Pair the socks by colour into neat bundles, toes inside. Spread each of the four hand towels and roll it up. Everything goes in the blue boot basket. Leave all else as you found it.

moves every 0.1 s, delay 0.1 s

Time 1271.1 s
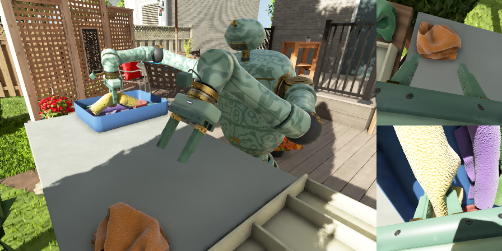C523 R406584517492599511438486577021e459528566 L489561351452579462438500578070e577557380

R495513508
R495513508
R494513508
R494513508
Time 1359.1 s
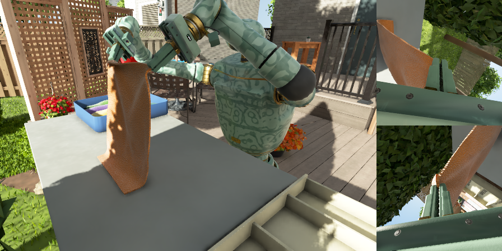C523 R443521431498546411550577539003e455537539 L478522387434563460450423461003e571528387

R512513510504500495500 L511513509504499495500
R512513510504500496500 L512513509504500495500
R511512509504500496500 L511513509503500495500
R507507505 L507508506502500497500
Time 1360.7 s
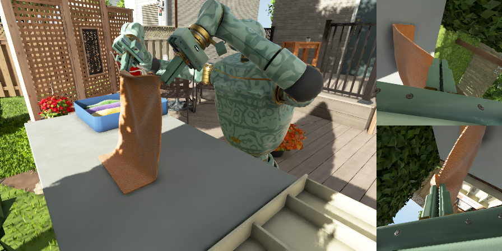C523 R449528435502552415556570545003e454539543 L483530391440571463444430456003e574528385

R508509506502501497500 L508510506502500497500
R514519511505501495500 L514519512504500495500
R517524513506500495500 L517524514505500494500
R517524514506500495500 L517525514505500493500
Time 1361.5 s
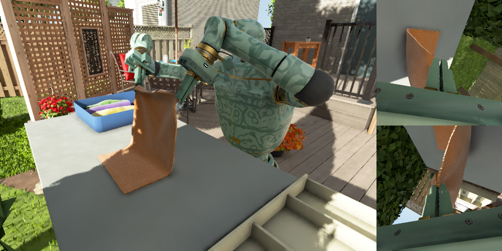C523 R460545445507562422565556551003e453546552 L495547400451583472435444448003e580531382

R520526516507501495500 L520526516505499493500
R520526516507501495500 L520525516505500493500
R520526516507501496500 L520526516505500493500
R521526516508501496500 L520526517505500493500
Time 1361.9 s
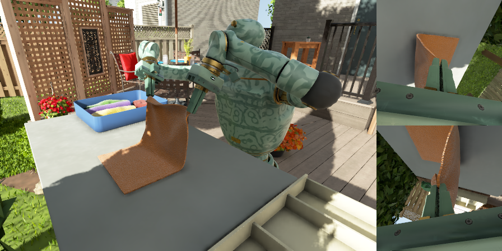C523 R468557452510569429570546555003e454549557 L504558407460589477430455444003e584533380

R521527517509500496500 L522528517505500493500
R522529518510500496500 L523529518505501493500e505512496
R523530519511500496500 L523529519506501493500
R523529519511500497500 L523529519506501492500
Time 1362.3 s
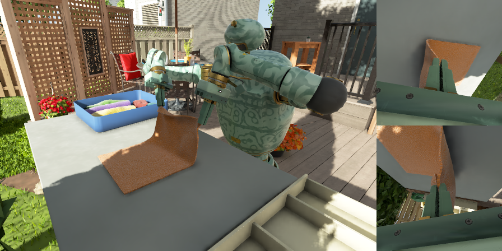C523 R478570459514578439573534559003e454551559 L513571415469594484426466442003e586537378

R523529519511499497500 L523529518506501492500
R523529519511499497500 L523529518506501492500
R523529519511500497500 L523529519506502492500
R523528518511500497500 L522528518506502493500
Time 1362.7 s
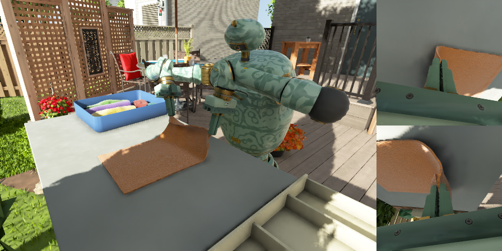C523 R488583467517586452574521564003e454554560 L523584423480598493422480441003e588542377

R520524516511499498500 L520524516505501494500
R515520513511499501500 L516519513504501495500
R514519513511499502500e498496487 L515517512504501495500
R514518512511499502500 L515517511504500495500
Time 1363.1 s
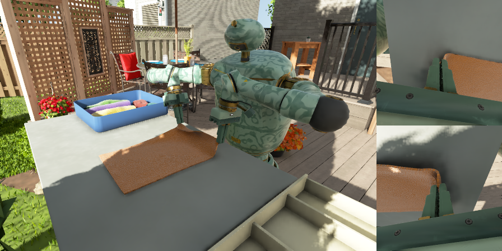C523 R495594474518593467574509567003e454555555 L531595430489599501419491441002e588547377

R514518512511499501500 L514517511503500495500
R514517512510499501500 L513516511503501495500
R508510508506500501500 L509509507
R503502503 L503502503501500499500
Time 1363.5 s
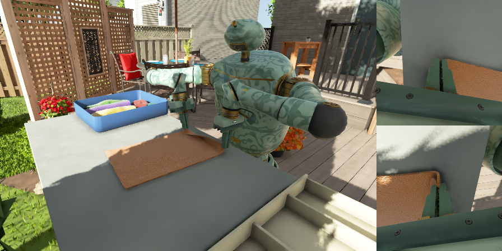C523 R501602479517597481573501569003e453555550 L537602434496600505419500442002e588551376

R501500501501500500500 L501500501
hold
hold
L500499500
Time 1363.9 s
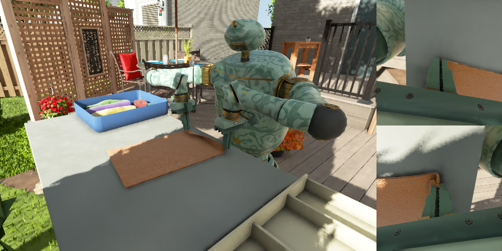C523 R501602479516597482573500569003e453555550 L537602434496600506419500442002e588551376

hold
L500499499
hold
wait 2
R500497500505501500500 L499497500500501496500
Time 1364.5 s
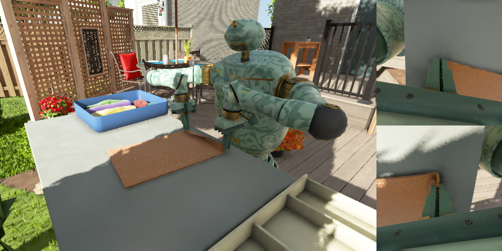C523 R501602479516597482573500569003e453555550 L537602434496600506419500442002e589551376

R499494500511502500500 L498494499501502491500
R499493500513503500500 L497493498501502490500
R498493500512502499500 L496493497502501490500
R496494499510501495500 L491493495504501489500
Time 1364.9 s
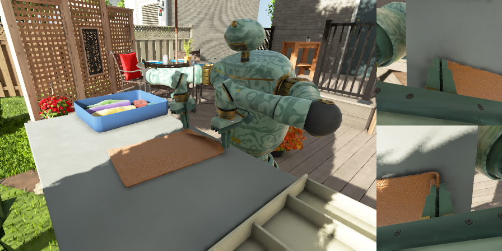C523 R501600479516599497575490566003e453551541 L536600433508599507418511444002e583547378

R493496496508500491500 L485494491506500489500
R491500495507499489500 L481499488507500489500
R492503495507499488500 L481503488507500489500
R492505495507499488500 L482506489507500489500
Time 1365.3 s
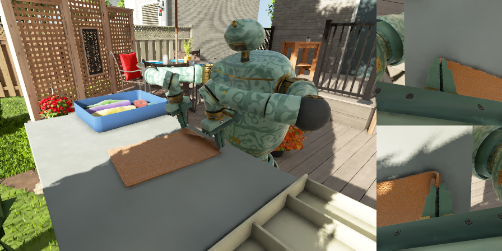C523 R497599477530595509572472564003e454552539 L529599429526595516422530446002e576547381

R493506496506499489500 L483507490506500490500
R494506497506499491500 L486507491505500491500
R495505497504499493510 L489505493504500493511
R496503498501500498500 L492503495501500499500
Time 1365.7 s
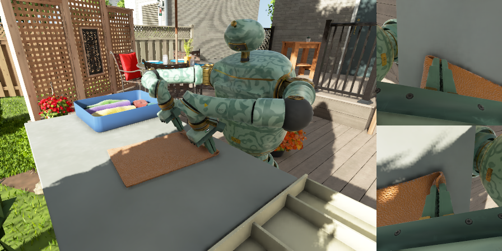C523 R494601475544588518565455561003e454554535 L522602425540588524427547450004e568548384

R496501498497501504518 L495502497497500505512
R496499497495501508500 L496500498495500508500e506505497
R495499497496501508506 L496500497494500508507
R494499497497500505500 L495500496496500506500
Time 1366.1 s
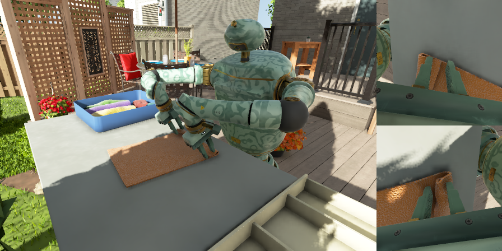C523 R492602474539591514568461562032e454553536 L520603423534592521424540448033e569550384

R493499496498500503506 L493499496498500504506
R492498496498500503500 L492498496498500503500
R492497496498501504505 L492496496498500504505
R492491495495501508500 L492490495495500508500
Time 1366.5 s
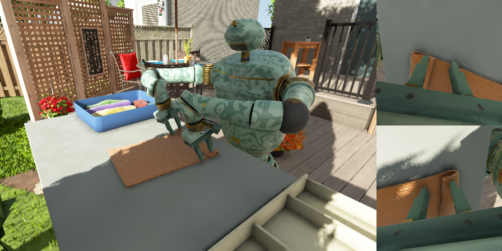C523 R489601472534593511570467563043e454551536 L516602421528594517422533447043e569550384

R493485494492501513500 L493486495492499512500
R502486497491501515500 L500487504491500514500
R512492501491502515503 L508492513490500515503
R516493502490502516500 L512494517490500515500
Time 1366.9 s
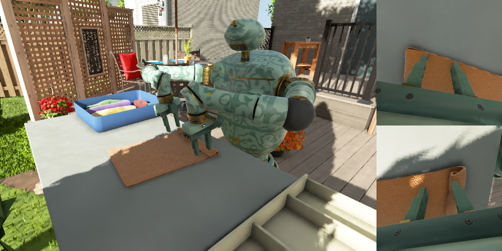C523 R488597470516599500576488564046e454547538 L515598421510599506418512444046e574547381

R516493502490501515500 L513493518491500515500
R516493502491501515500 L513493518491500515500
R516493502492501514500 L512494516492500514500
R510495501495501509500 L507496510495500508500
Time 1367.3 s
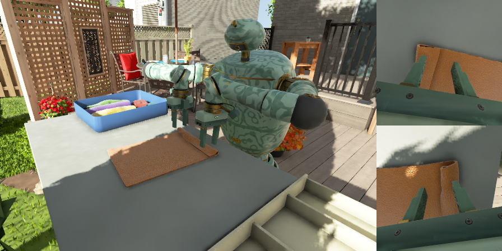C523 R495594471492599485577516562046e455543535 L520595429487599491419484444046e578544380

hold
R500500500
L501500500
R502500501500500500497 L502500501
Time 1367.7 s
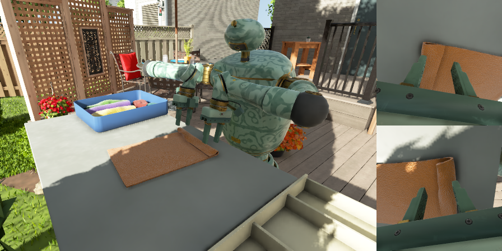C523 R496593471487598482576521561046e455542534 L521594430483598489419479444046e578544380

R504506502502500500500 L503506504502500498500
R507511504505500500495 L504512508504500495497
R508513505506500501500 L505514509504500494500
R508513505506500501500 L504514509503500495500
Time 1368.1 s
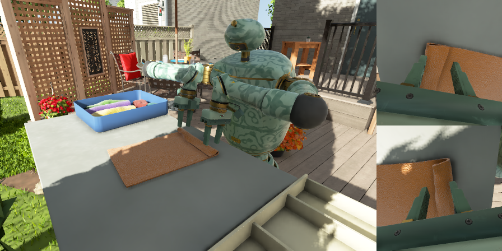C523 R498597472487598487576519562038e455543531 L523598433487599492419485444043e576546381

R506513503 L503514506502500497500e496514501
R502514501 L501513503
R500513501 L500513501
R501512501500500500495 L501512500500500500495
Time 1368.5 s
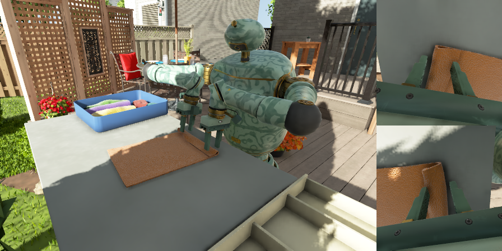C523 R500603473486599491576517563038e456546529 L523604435491599495418490443043e575552381

R500507500500500501500 L500507499499500501500
R499502499499500502492 L499502499499500503494
R498500500498500502500 L498501499498500503500
R498500500498500503494 L498501499498500503493
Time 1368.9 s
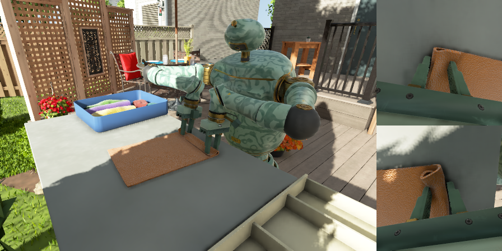C523 R500605473484598490576519563029e456547528 L523607434489599494418487444032e575553381

R498501499499500503500 L497500499498500503500
R499501499499500502497 L498501499499500503495
R498500499499500502500 L498501498499500502500
R499500500499500502495 L498500499499500501495
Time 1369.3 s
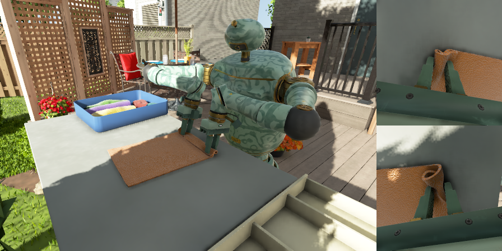C523 R499605473481597487575523562021e456546528 L522607434484598491419482444021e576554381

R499500500 L498500499499500501500
R499500500500500501496 L499500499499500501494
R498500500499500501500 L498500498499500502500
R499500500499500501500 L498500499499500502500
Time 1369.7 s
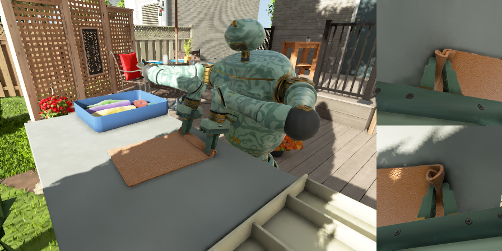C523 R498605472478597486574525562013e456546528 L521606433482598489419479444014e576554381

R499500500500500501500
Re501495498
hold
R500500500500500500496 L500500500500500500490
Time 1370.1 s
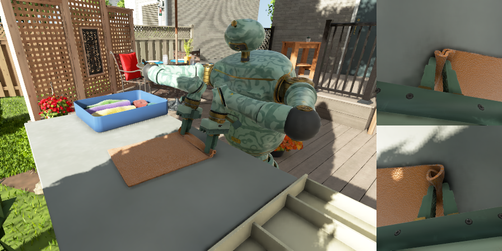C523 R498605472477596486574526562013e456544527 L521606433481598489420478445014e575554381

hold
L500500499
L500500499500500500497
R500500500500500500497
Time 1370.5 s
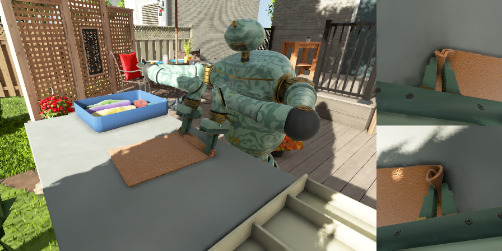C523 R498605472477596486574526562010e456544527 L520606433481597489420478445010e576554381

hold
L500500500500500500494
R499500500 L500500500500500500494
L500500500500500500495
L500500500500500500495
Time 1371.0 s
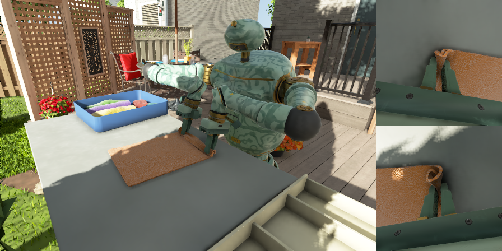C523 R498605472477596486574526562008e456544527 L520606433481597489420478445011e576554381

L500500500500500500495
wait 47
R505498502503500495500 L505496503501499496500
R509495505507499489500 L509493506503499493500
R510494507508499488500 L510493507505500490500
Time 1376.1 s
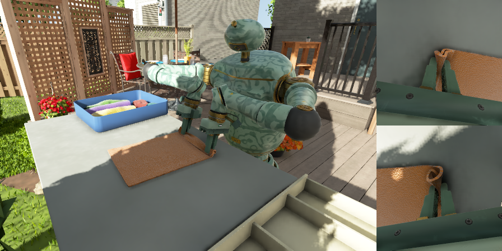C523 R499604473483598489575520563007e456545528 L522605434484598490419481444011e575552381

R510494506508500488500 L510493506507500488500
R506491503508501487500 L506492503508500487500
R500487500509500485500 L500490500509500485500
R495487498510500484500 L495489497510500484500
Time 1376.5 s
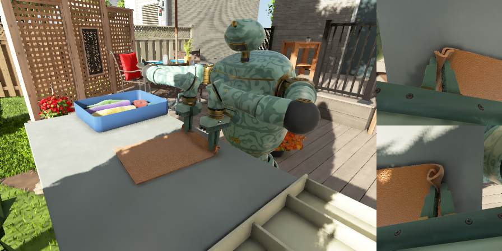C523 R502601474502600501577498564007e455547530 L525602435503600501418503443010e573548382

R492489496510500484500 L492488495510500485500
R487494493509500485500 L490493494509500485500
R484498490509500485500 L488498493509500485500
R483506490509500486500 L488503493509499487500
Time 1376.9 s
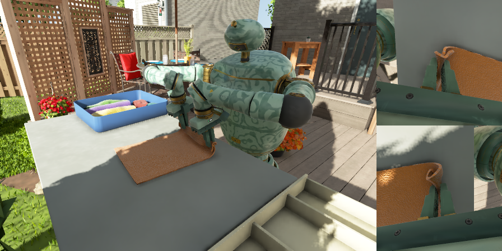C523 R497597472526595516573470562006e455548529 L521598433527595515422531446009e567546385

R485511491507500488500 L490507493507499489500
R490509495505500492500 L493507495505500492500
R495506498503500496500 L495505497503500495500
R496505498502500497500 L496504498502500497500
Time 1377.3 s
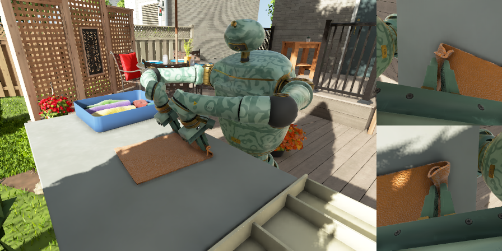C523 R492600468541588525566452558006e456550525 L516601430541588525428548450008e561548388

R496504497502500498509 L496505497501500497507
R495503497500500501500 L496503497499500501500
R495501497497500505514 L496500497497500505515
R496499498496500507500 L496500497495500507500
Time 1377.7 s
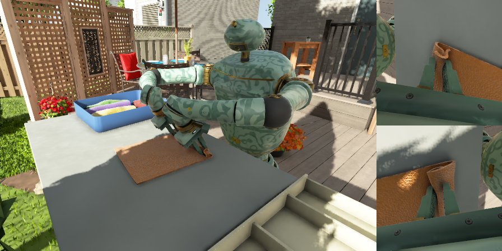C523 R489602467542587526566451557028e457550524 L514603429542587525429549450028e561549389

R495499497496500507505 L495500497495500507505
R494499496496500505500 L494499497497500505500
R494499496497500504505 L494499497498500504506
R494498496498500504500 L494499496498500504500
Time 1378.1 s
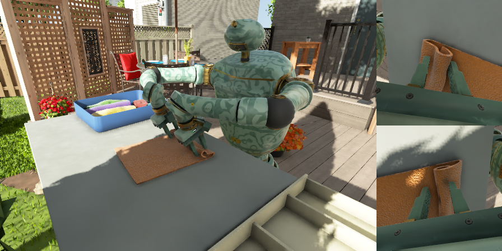C523 R487602465534592521570461560040e456549525 L512603428534592520425540447040e561549388

R493498496498500504504 L493498495498500504504
R490498495497500505500 L491498494496500505500
R489497494496500507503 L489497494495500507500
R492494495495500508500 L492493496495500508500
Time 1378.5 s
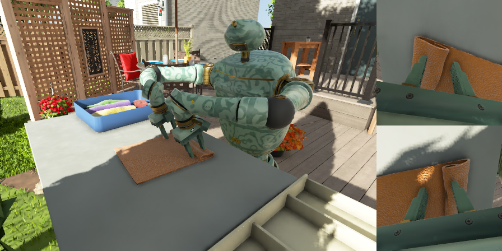C523 R483601463527595517572468561047e456547525 L508602425527595516422532446044e561549388

R496491497494500508500 L497490498495500508504
R498489499494500509500 L499489499495500508500
R500489500495500509503 L500489500495500509500
R505491503494500510500 L505491503493500511500
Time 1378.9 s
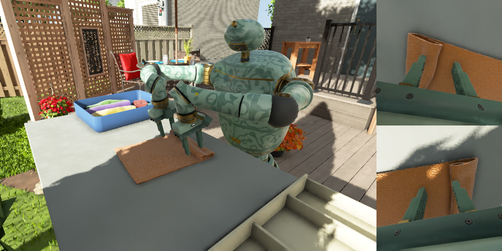C523 R481598462514599509575483563050e456543527 L506598424515598509419518444048e565546386

R511493506492500512500 L511494507492500512503
R514494509492500513500 L514494509492500512500e516501491
R514493509492500513500 L514494509492500513500
R514493508492500513500 L514495509492500513500
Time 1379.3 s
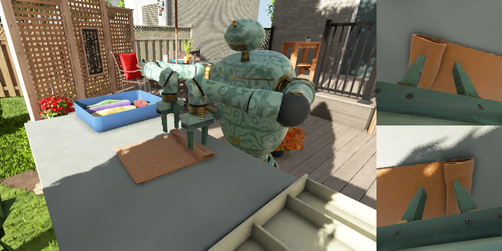C523 R485595465496600497577505564050e456541531 L510595427496600497418495443051e571546383

R513494508493500512503 L513494508493500511500
R508496505496500507500 L508496505496500507500
L503499502
R501500500
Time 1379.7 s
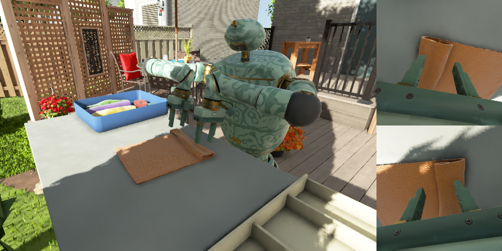C523 R490593467482598489575521563053e456538531 L515593429482598489420479444051e574544381

hold
hold
hold
hold
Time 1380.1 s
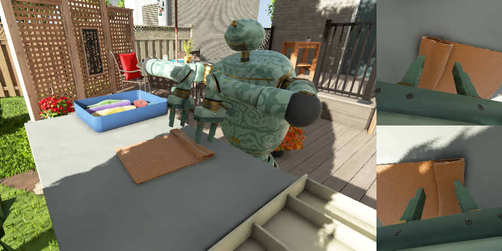C523 R490593467483598489575520563053e456538531 L515594429483598489420479444051e574544382

hold
R505506501503500496515 L500505503503500495521
R510512501506500491531 L499512506505500491540
R512514501506500490500 L498514506506500490537
R511514501506500491500 L498513506506500491505
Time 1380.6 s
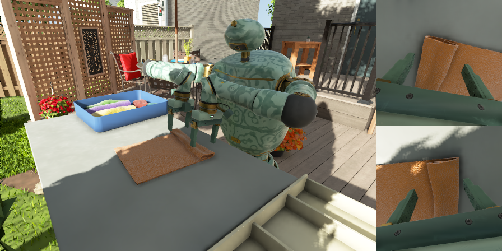C523 R493597467493600496576508564084e456542529 L514598431493600495418492443093e571546383

R507513501504500494500 L499512504504500494500
R503513501502500497500 L500513502502500497500
R501513501500500498500 L501513501501500499500
R501511501500500499497 L502512500501500499497
